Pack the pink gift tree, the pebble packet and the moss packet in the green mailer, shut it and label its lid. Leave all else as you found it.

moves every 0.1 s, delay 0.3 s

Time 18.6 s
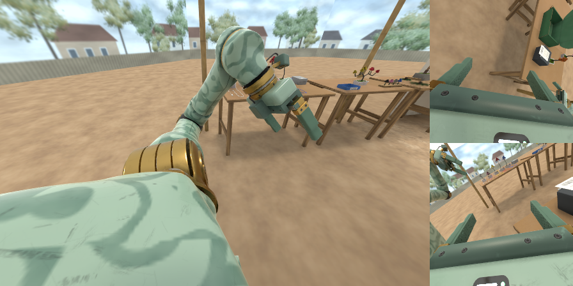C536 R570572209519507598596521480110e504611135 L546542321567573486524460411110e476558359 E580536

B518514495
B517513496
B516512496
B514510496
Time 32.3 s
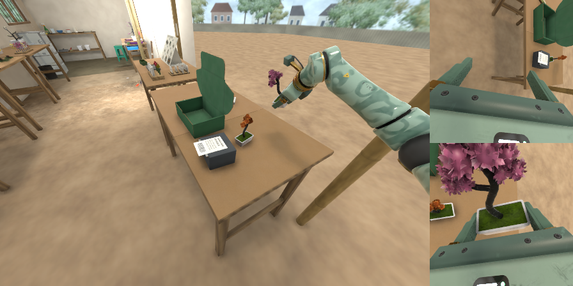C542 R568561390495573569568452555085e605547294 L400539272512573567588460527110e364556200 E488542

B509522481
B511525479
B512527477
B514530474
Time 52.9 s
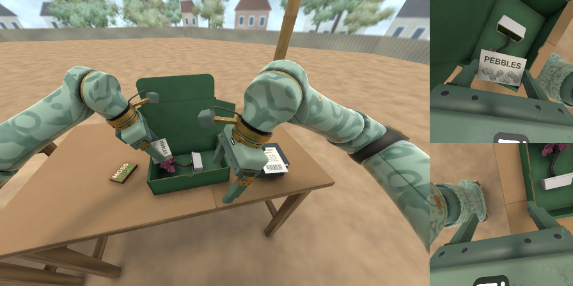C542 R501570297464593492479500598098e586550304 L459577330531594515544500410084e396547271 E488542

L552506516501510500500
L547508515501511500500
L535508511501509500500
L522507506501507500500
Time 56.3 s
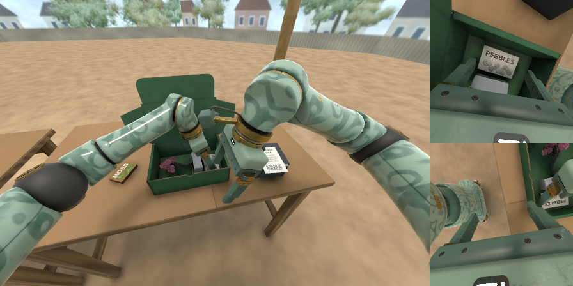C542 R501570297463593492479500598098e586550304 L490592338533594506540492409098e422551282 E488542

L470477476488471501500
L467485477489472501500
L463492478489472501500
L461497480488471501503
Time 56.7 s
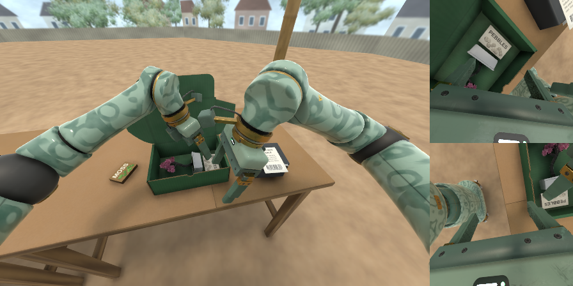C542 R501570297463593492479500598098e586550304 L481577329532595505571479433098e412548280 E488542

L459502482488470501500
L458507485489471501500
L457511489489472501500e475513480
L456513493488471500503
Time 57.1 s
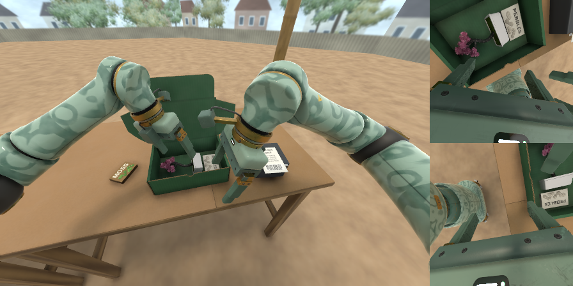C542 R501570297463593492479500598098e586550304 L465574320529596502592472472101e399549273 E488542

L456515497488471500500
L457516500489472500500
L457518504489472500500
L458519508489472500503
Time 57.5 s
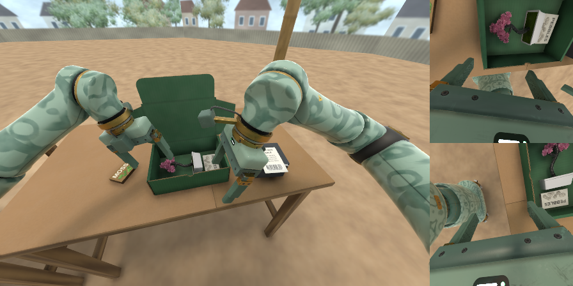C542 R501570297463593492479500598098e586550304 L447578316529596499594471517104e389554264 E488542

L460517512489472500500
L462516515489472501500
L464515518489472501500
L467513520489472501503
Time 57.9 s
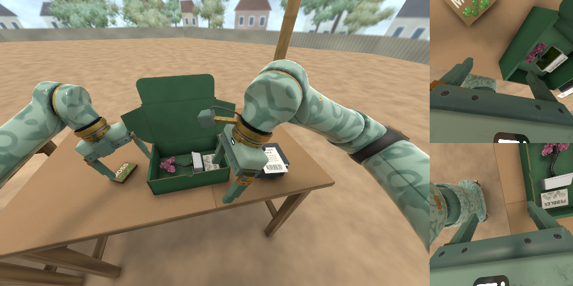C542 R501570297464593492479500598098e586550304 L427587319531595495575478562107e384557258 E488542

L472510521489473501500
L476507520490476502500
L483504516492481502500
L489501511495487502500
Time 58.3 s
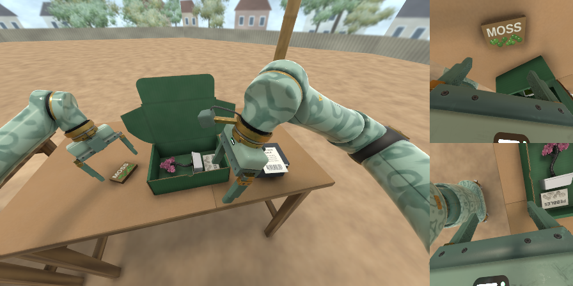C542 R501570297464593492479500598098e586550304 L414592326533594493548490587110e386555261 E488542

hold
L499499502500498501500
hold
hold
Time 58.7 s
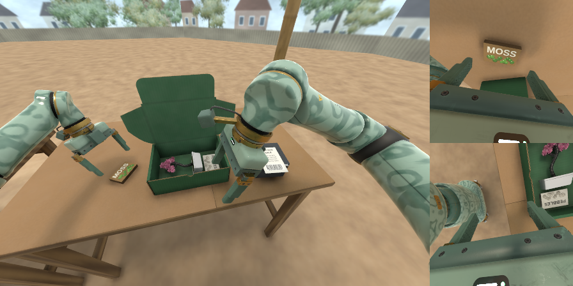C542 R501570297464593492479500598098e586550304 L407594332533594491525500597110e390553265 E488542

L502503498
L502509497
L503516495500499500500
L505521495
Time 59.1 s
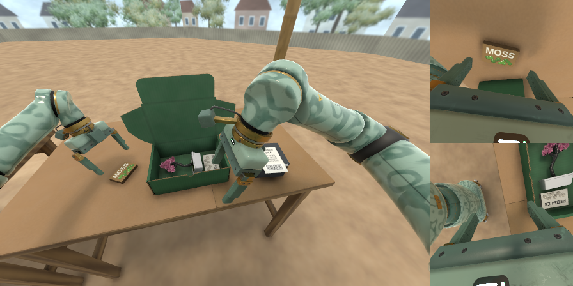C542 R501570297464593492479500598098e586550304 L407594332533594491524500597110e390553265 E488542

L507525494
L507524495
L506519496500499500500
L505514498500499500497
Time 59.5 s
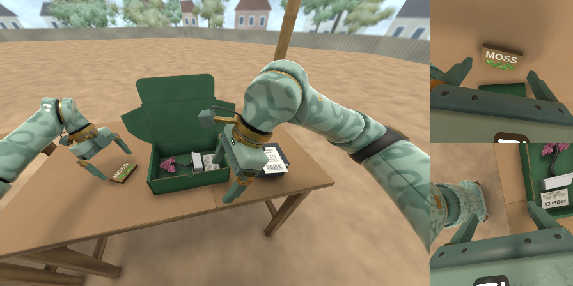C542 R501570297464593492479500598098e586550304 L409602330533594492524500597110e390559263 E488542

L503508499
L502505499
L502505498500500500474
hold
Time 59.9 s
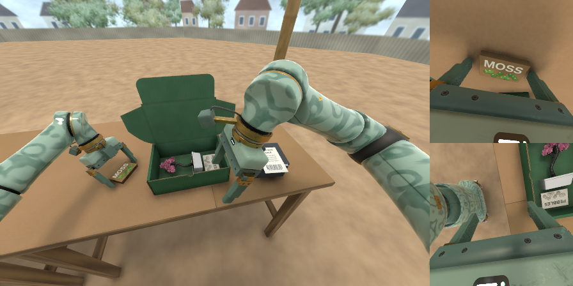C542 R501569297464593492479500598098e586550304 L411609330533594492523500597108e390563262 E488542

L501505499500500499500
hold
L501505499500500499497
hold
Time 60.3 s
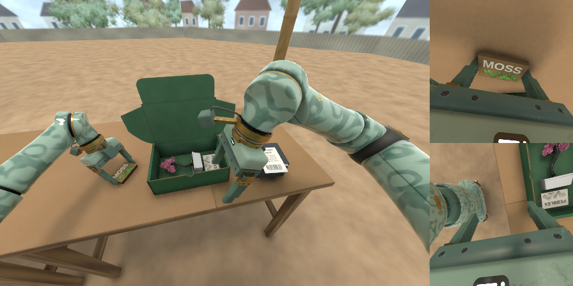C542 R501570297464593492479500598098e586550305 L411609329533594492523500597084e390563262 E488542

L501505499500500500500
hold
hold
L503496498500498499500
L505487497500495499500
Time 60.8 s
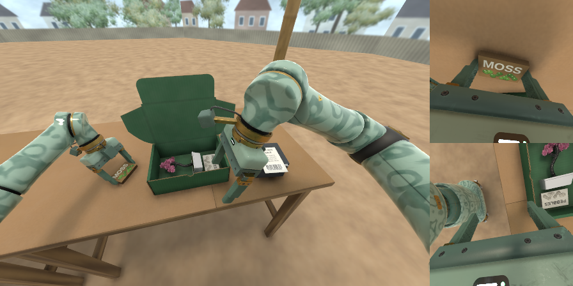C542 R501570297464593492479500598098e586550305 L411609329533594492523500597084e390563262 E488542

L510471495500491500500
L516460491500487500500
L526456489501485499500
L533459489500485499500e494493496
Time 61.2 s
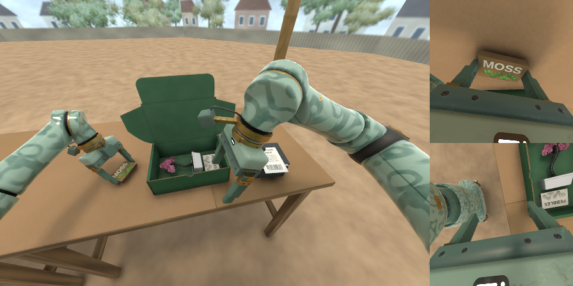C542 R501569297464593492479500598098e586550304 L413604328534594494516500599084e388562260 E488542

L541464491500487499500
L546468494500490499500
L550474497500492499500e515494517
L553479501499494499500e520493522
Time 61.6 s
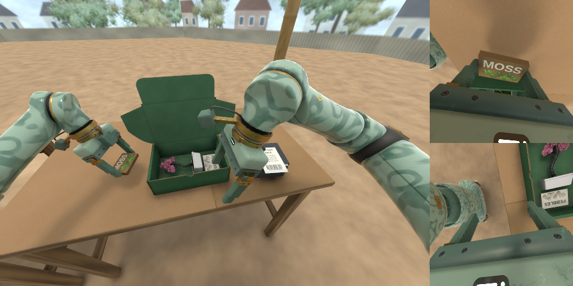C542 R501570297464593492479500598098e586550304 L426587325535594503495499600084e386560259 E488542

L554485505499496500500e527494525
L555489509500497500500e531491526
L555492513500498500500e534490525
L554496515500499500500
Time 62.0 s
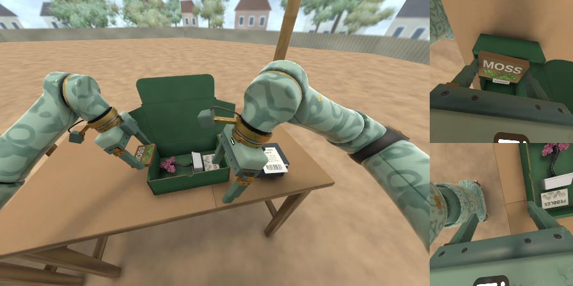C542 R501569297464593492479500598098e586550304 L448578325535594505486500599084e394557268 E488542

L555501518500499500500
L554504519500499500500e543490520
L550508518500498500500
L544511517501497500500
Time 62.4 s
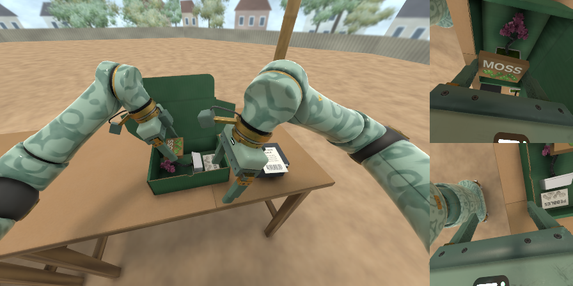C542 R501569297464593492479500598098e586550304 L471576332534594505483500599084e410554278 E488542

L533512514501497500500
L522510509e519497504
L510505504
hold
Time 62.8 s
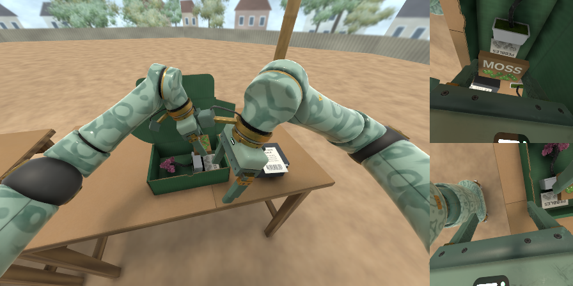C542 R501569297464593492479500598098e586550304 L489580339533594506480501598084e427551283 E488542

L500500500500499500500
hold
hold
hold
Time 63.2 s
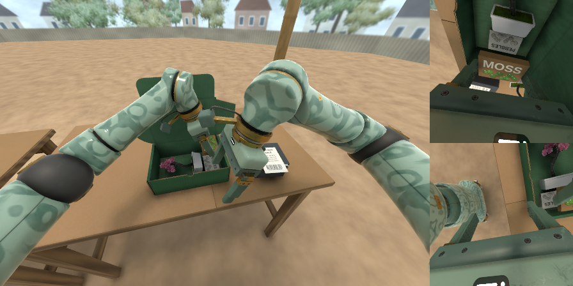C542 R501570297464593492479500598098e586550304 L492582340533594507479500598084e429550284 E488542

hold
L499499500
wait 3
L500505499
L500512500
L501522500
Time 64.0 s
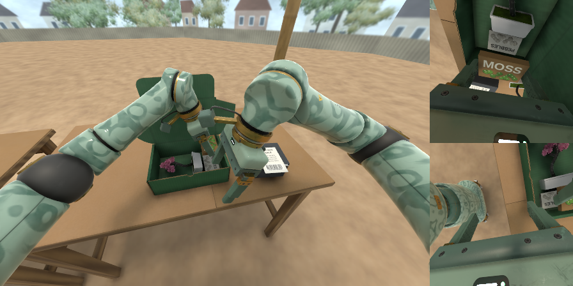C542 R501570297464593492479500598098e586550304 L492582340533594507479500598084e429550284 E488542

L501529500
L501533500
L500532500
L500526499
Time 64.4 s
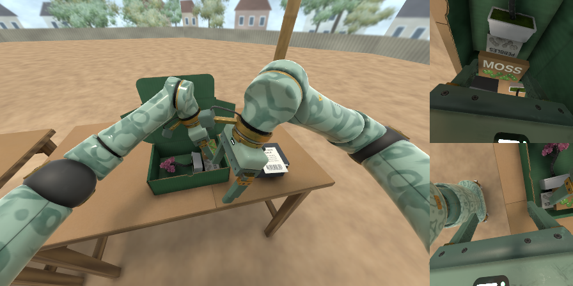C542 R501570297464593492479500598098e586550304 L492590340533594507479500598084e429555282 E488542

L500518499
L500511500
L500506500500500499514
hold
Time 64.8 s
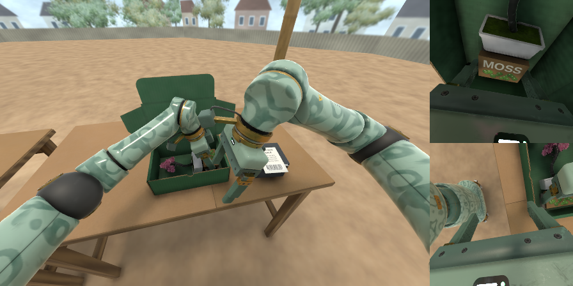C542 R501569297464593492479500598098e586550304 L492602340533594507479500598084e430562281 E488542

hold
hold
hold
hold
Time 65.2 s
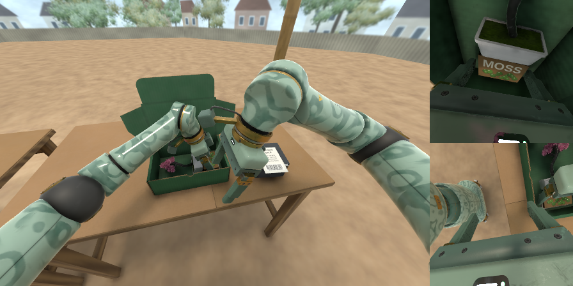C542 R501570297464593492479500598098e586550304 L492604340534594507479501598098e430563280 E488542

R503498507 L500493499502504501500
R506496517 L499485498504509501500
R510492530 L497473498507516502500
R512488540 L495465497508522503500
R513483547 L493459496510525504500
R513478550 L489456495511527505500
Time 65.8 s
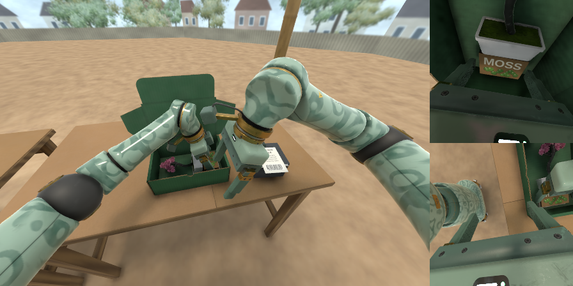C542 R503568304464593492479500598098e588548304 L491598340533594508491495599098e428559281 E488542

R511474550 L485456494511527506500
R510472549501500500495 L483457493510527506500
R508471549 L480459493510527507500
R507471548501501500488 L477461494510526507500
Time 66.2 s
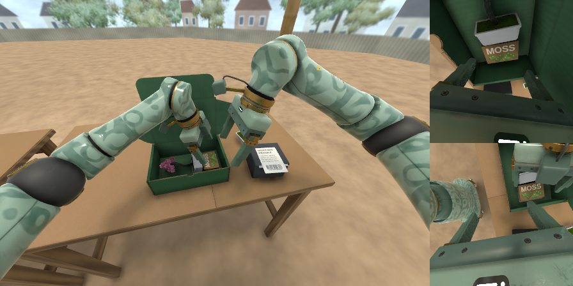C542 R508561322463593492479501598098e589539304 L488582339530595510525482595098e422546283 E488542

R506474550 L475463494510527508500
R506480550501500500485 L473465494510528508497
R506492548 L472468495509528507500
R506504544501500500481 L471470496508528507494e483478490
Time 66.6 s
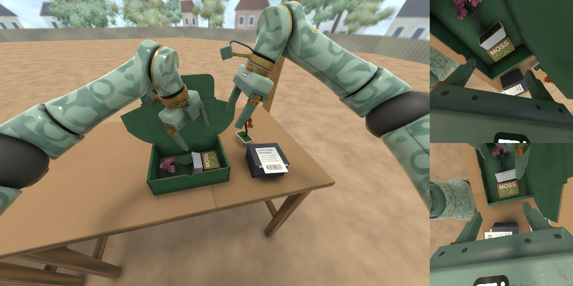C542 R512548345463593492479501598081e582527307 L478563336524596514565473571098e414532281 E488542

R505512534 L470473498507528506500
R503514524 L469476500507528506493
R501510513501501499497 L468479501506529505500
R500505505 L469481502506529504493
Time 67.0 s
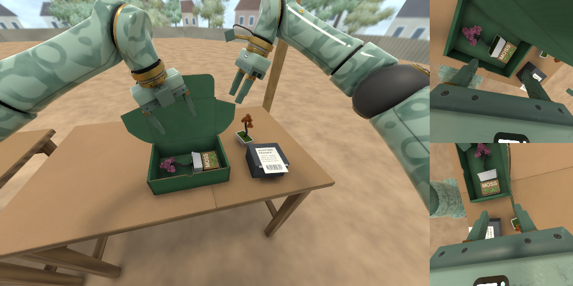C542 R514548362463592491479501598047e569521309 L467552334521596517588474540089e407523277 E488542

L470485504505529503500
L471488506505530502493
L471491508505530501500
L472494509506530501493
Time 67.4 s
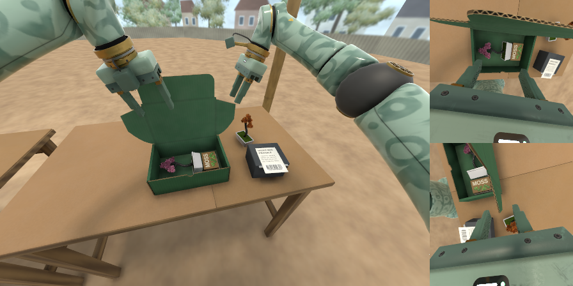C542 R515551367463593492479501598044e566522309 L454543335522596517598478499075e401516272 E488542

L473498509506529500500
L475501510506529499493
L476504511506529499500
L477507511507529499493
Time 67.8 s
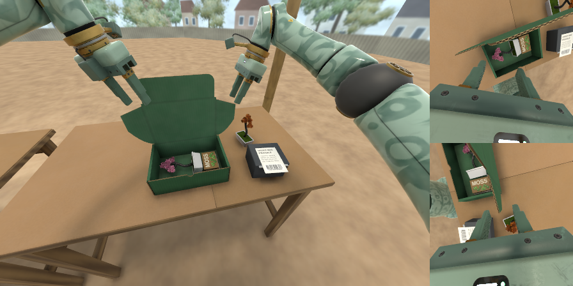C542 R515552367464593492479500598044e566522309 L442540339527595514588482456061e399514270 E488542

L479510510508529499500
L480514510508529499500
L482516508509528500500
L485516506509525500500
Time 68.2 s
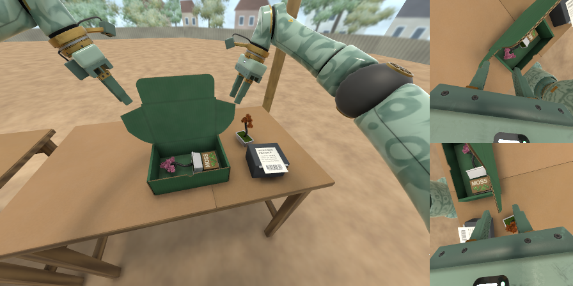C542 R515552367464593492479500598044e566522309 L432543343533594510563486423047e400514271 E488542

L488513503507519501500
L492510501505513501497
L497504500
L499500500501502500500
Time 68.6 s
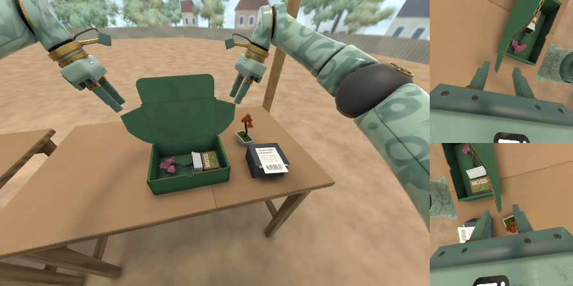C542 R515552367464593492479500598044e566522309 L424550347537593508527498404047e401517272 E488542

hold
L500499499
hold
hold
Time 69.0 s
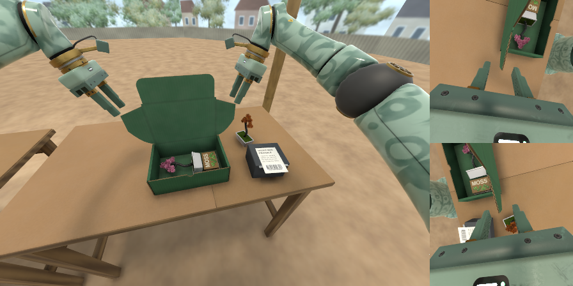C542 R515552367464593492479500598044e566522309 L423551347537593508521500402044e401518273 E488542

R500501498 L501501499
R499504498 L502504500
R497507497 L503508500
R495510496500500500497 L504511500500500500497
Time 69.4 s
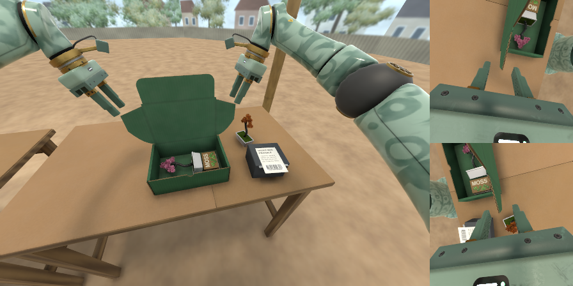C542 R515552366464593492479500598044e566522309 L423552347537593508521500402044e400518272 E488542

R494512495 L505514500
R495514496 L505515501500500500491
R496513497 L505513500
R496510498 L504510500500500500477
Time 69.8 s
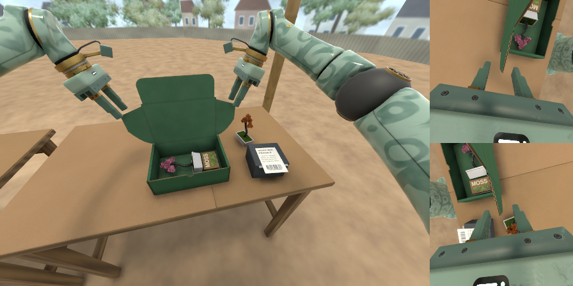C542 R513555366464593492479500598044e568525309 L424556347536593508521500402041e399521273 E488542

R497505498500499500468 L503505499
R498502499 L502502499
hold
R500500499 L500500500
